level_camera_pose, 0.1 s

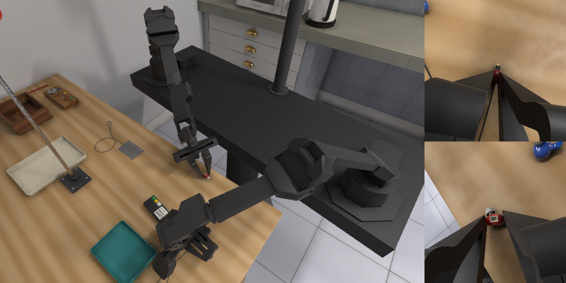R -36 674 478, 32 81 -48, -89 7 -46, 19. L -32 677 280, 34 86 38, 75 -1 -66, 6. Camera 688, -1 73 68, 100 2 0
R491669370532581452411507454019 L492669320534586538575499434006

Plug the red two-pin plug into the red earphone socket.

R491669370532581451411507454017 L492669320535586538575499434001
